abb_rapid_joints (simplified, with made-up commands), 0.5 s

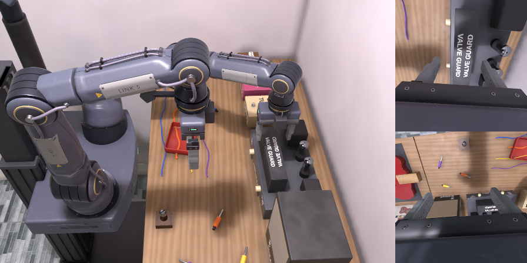R joints -83 14 -82 74 -7 104 0, 375 -243 399, 0 0 -100, 0 100 0, 110. L joints -26 72 21 20 -37 101 -59, 614 -52 193, 0 0 -100, 100 -1 0, 78. Torso joints 509. Base. Camera 375 -789 1050, 1 66 -75, 100 -3 -1
T_ROB_R: MoveAbsJ [-83.2,13.8,-82.4,74.2,-6.6,104.1,-0.4], v10, fine, tool0;
T_ROB_R: g_MoveTo 110.0;
T_ROB_L: MoveAbsJ [-25.8,71.5,21.0,19.6,-37.0,100.7,-59.3], v10, fine, tool0;
T_ROB_L: g_MoveTo 78.0;
Set_torso [509.3];
Set_base [0.0,0.0,0.0];

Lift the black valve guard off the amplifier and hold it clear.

T_ROB_R: MoveAbsJ [-83.2,13.8,-82.3,74.2,-6.6,104.1,-0.5], v10, fine, tool0;
T_ROB_L: MoveAbsJ [-25.4,72.6,20.8,20.5,-36.8,99.0,-58.3], v30, fine, tool0;
Set_base [-0.1,0.2,0.0];
